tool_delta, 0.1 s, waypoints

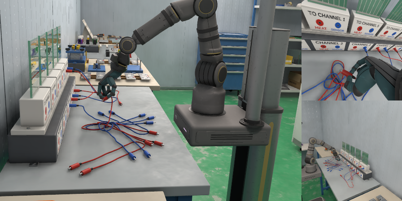R -145 336 1231, 13 88 -45, -80 36 47, 1, tips 16 30 90, 16 50 92, 6 38 52. Base. Camera 439, 1 26 97, 100 -5 0

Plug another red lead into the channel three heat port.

R503567499465531535499t502516490i502485490m500500501 B500501500
